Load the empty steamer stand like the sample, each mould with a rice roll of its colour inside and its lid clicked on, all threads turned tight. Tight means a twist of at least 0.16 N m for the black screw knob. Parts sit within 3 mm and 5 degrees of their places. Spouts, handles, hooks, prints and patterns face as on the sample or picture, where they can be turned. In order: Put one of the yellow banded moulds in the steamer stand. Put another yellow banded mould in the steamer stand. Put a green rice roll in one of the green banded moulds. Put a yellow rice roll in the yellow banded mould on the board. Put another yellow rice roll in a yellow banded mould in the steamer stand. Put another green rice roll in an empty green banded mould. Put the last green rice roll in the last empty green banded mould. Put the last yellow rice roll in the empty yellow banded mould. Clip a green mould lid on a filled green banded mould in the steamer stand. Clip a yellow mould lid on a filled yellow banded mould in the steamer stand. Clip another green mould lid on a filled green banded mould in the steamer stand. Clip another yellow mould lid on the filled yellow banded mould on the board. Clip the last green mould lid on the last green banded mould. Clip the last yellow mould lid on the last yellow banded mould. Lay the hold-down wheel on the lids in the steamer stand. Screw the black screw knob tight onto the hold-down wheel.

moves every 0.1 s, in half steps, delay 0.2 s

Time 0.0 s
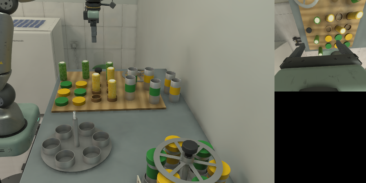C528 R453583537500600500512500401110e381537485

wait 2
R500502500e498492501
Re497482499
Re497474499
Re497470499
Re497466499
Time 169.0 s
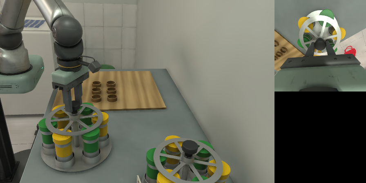C528 R455602412500600500458500409038e404518482

R500506500500546500500
R500506500500592500500
R500506500500608500500
R500506500500610500500
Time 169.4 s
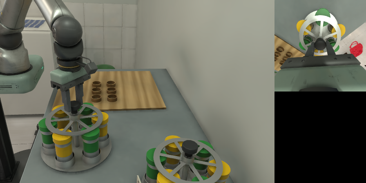C528 R456602412500600500445500416038e405518483

R500506500500610500500
R500506500500608500500
R500506500500608500500
R500506500500610500500
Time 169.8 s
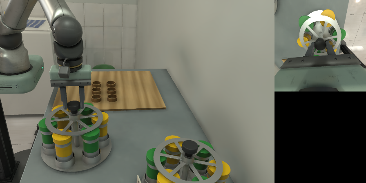C528 R456602412500600500400500494038e410519486

R500506500500610500500
R500506500500610500500
R498506501500610500500
R498506501500610500500
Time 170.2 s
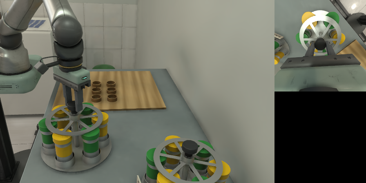C528 R456602412500600500429500570038e414521489

R498506501500610500500
R498506501500608500500
R498506501500608500500
R498506501500606500500
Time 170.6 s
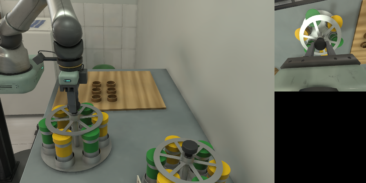C528 R456602412500600500504500600038e419524492

R498504501500592500500
R498504501501570502500
R498504501501538502500
R499504503500512500500
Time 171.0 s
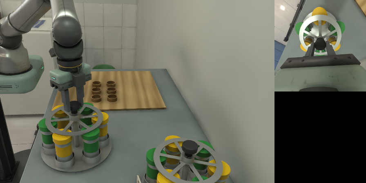C528 R456602412500600500569500572038e423527495

hold
hold
R501502502500500500512
R501502502500496500500
R501500502500474500500
